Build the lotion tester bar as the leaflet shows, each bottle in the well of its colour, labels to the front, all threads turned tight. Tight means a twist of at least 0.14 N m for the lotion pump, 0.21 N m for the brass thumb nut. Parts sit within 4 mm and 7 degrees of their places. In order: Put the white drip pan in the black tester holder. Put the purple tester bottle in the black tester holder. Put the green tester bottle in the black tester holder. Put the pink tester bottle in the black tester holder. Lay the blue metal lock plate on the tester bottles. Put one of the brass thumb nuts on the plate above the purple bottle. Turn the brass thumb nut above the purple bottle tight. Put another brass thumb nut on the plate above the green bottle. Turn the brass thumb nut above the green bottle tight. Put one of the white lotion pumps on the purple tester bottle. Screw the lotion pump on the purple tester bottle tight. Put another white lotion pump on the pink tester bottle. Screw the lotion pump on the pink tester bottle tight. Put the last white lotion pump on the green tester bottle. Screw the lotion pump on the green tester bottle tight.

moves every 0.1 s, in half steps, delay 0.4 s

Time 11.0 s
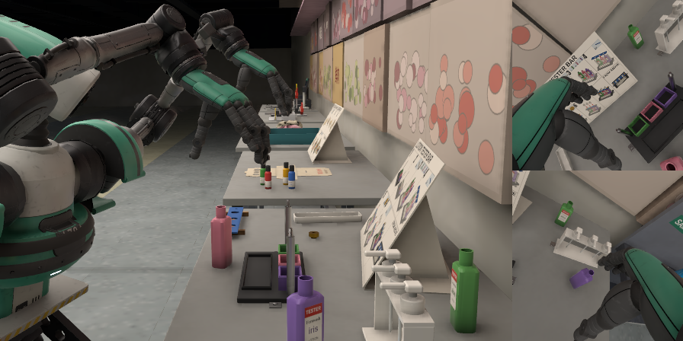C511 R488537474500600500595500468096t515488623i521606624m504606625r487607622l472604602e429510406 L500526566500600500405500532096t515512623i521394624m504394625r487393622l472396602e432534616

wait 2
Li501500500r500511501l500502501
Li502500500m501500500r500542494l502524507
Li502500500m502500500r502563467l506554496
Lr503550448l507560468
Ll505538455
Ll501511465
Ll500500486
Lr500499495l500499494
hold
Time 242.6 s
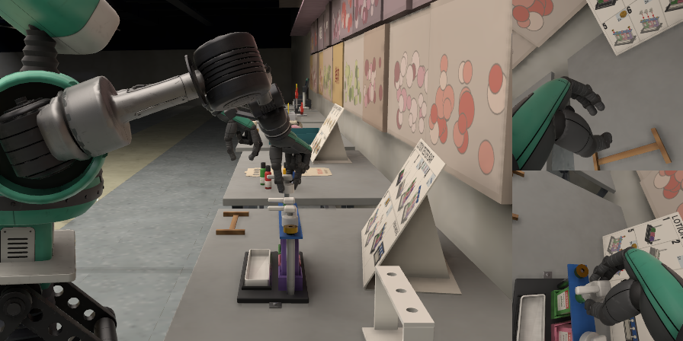C511 R515568563501600500556500583026t515528624i524567625m507568625r490543556l478542551e491505460 L488562639500600500401500489034t515478624i523429625m506429625r490459566l478460559e381525630

R500520500
R500512500
hold
hold
hold
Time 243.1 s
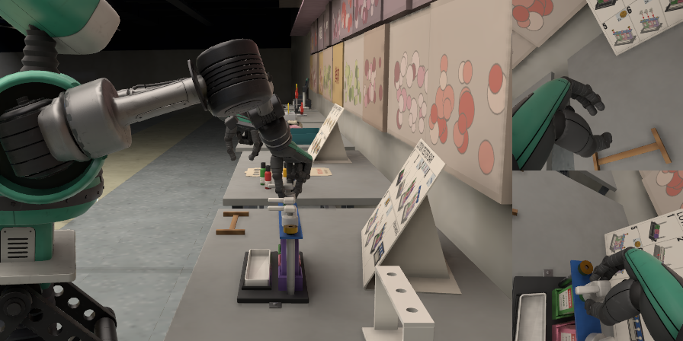C511 R516574563501600500556499583026t515528624i524567625m507568625r490543556l478542551e491508460 L488562639500600500401500489034t515478624i523429625m506429625r490459566l478460559e381525630

Rt500508498i500496499m500496499
Rt500501500i500499500m500499500
Rt500499500i500501500m500501500
Rt500499500i500502500m500502500
Rt500498500i500503500m500502500
Rt500498500i500503500m500503500
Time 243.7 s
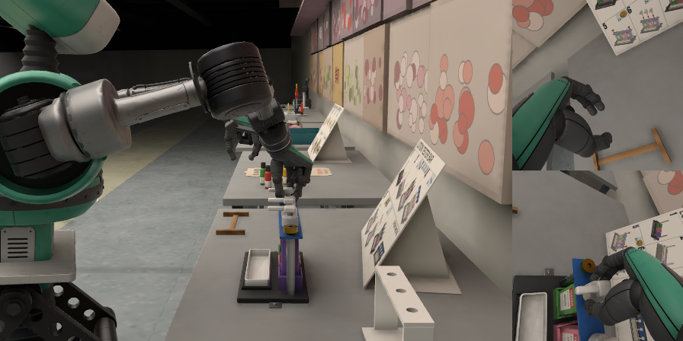C511 R516575563501600500556499583026t515527624i524568625m507569625r490543556l478542551e492509461 L488562639500600500401500489034t515478624i523429625m506429625r490459566l478460559e381525630

Rt500495500i500504500m500504500r500498504l500500502
Rt500495500m500503500r500499503l500499503
Rr500498507l501497504
Rr500500504l501498505
R500498500500498500500t500495500i500504500m500504500r500500504l500500503
R502494501499498502500r500500502l500500503
R503488499r500500502
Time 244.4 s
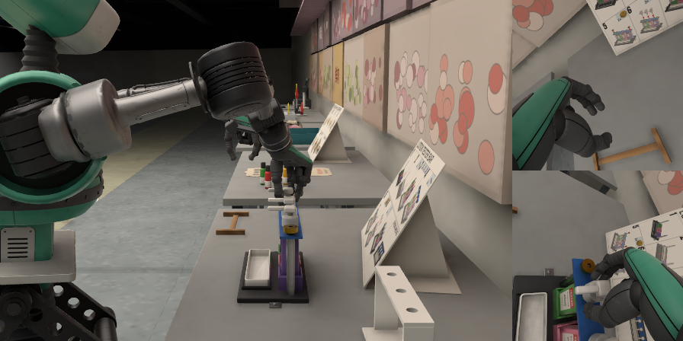C511 R516575563501600501556499583038t515521624i524573625m507574625r490542559l478541553e492509461 L488562639500600500401500489034t515478624i523429625m506429625r490459566l478460559e381525630

R503480499
R494476510500498500500r500499501l501500501e496490507
R481478531500492500500r500499501e493490521
R476484551500486500500e492498544
R485492560500484500500
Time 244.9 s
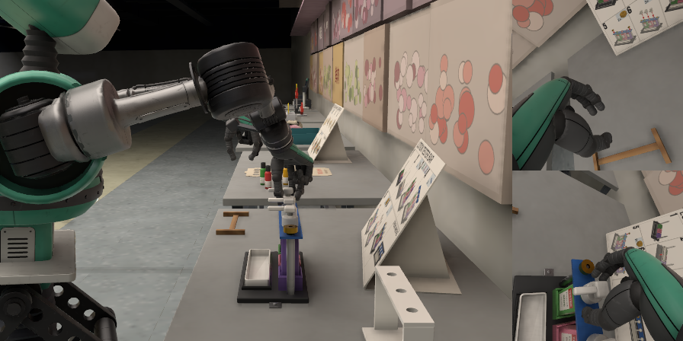C511 R516574564501600500555500584047t515516624i524577625m507578625r490541564l478539558e492509461 L488562639500600500401500489034t515478624i523429625m506429625r490459566l478460559e381525630

R505496557500484500500
R526502549500484500500
R544500531502484501500t501503500
R554500514502484501500
R554500489501484498500
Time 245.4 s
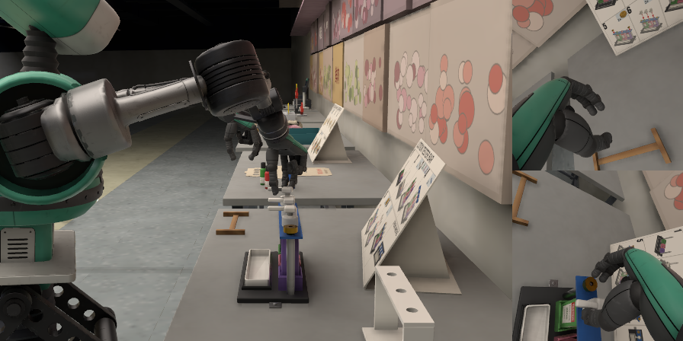C511 R513570572500600500548500588050t514514624i524578625m507578625r490540566l479539559e490508468 L488562639500600500401500489034t515478624i523429625m506429625r490459566l478460559e381525630

R547500469501484498500t499503500
R532500451501486498500
R509500443500484500500t498500500e515502444
R486502442500484500500e514496437
R466502449500484500500t498497500e511492440
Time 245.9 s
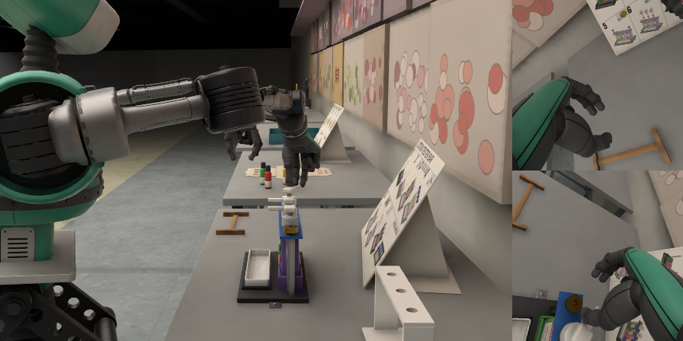C511 R523570578500600500535500594048t517515624i524578625m507578625r490540566l479539559e490517475 L488562639500600500401500489034t515478624i523429625m506429625r490459566l478460559e381525630

R449502465500484500500
R438498484499484502500t500497500
R436500508499484502500t500497500
R442500530499484502500t501497500
R456500546500484500500
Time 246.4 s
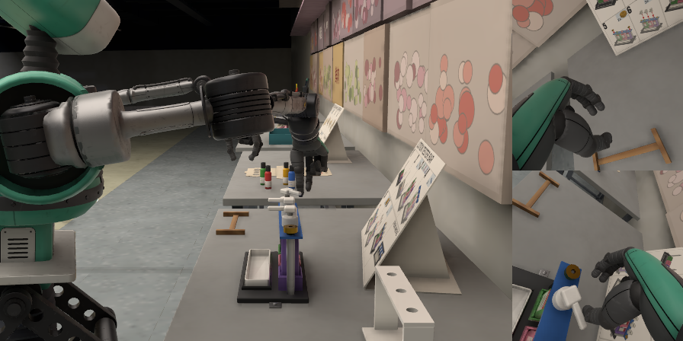C511 R524571566501600500522499597045t515518624i524578625m507578625r490540566l479539559e493518462 L488562639500600500401500489034t515478624i523429625m506429625r490459566l478460559e381526630

R475500557500484500500t502499500
R499500559500484500500t503501500
R523500554500486500500
R540500538502486501500t502504500e484520558
R550500521502484501500t500504500e484516550
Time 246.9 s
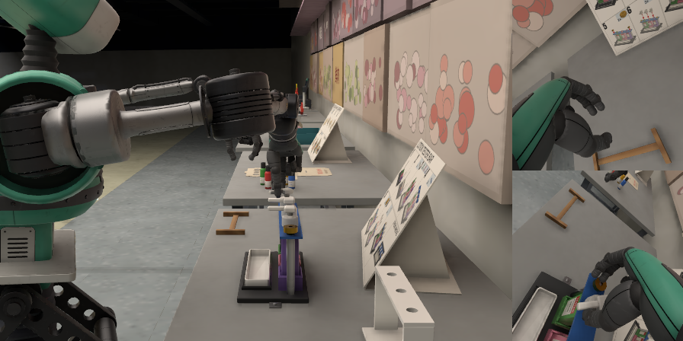C511 R510571568501600500508500600050t513513624i524578625m507578625r490540566l479539559e493518462 L488562639500600500401500489034t515478624i523429625m506429625r490459566l478460559e381525630

R554500498500484500500t499504500e487516532
R549500474501484498500t498503500
R537502454501484498500t497501500
R520500443500484500500
R497500439500486500500t498498500
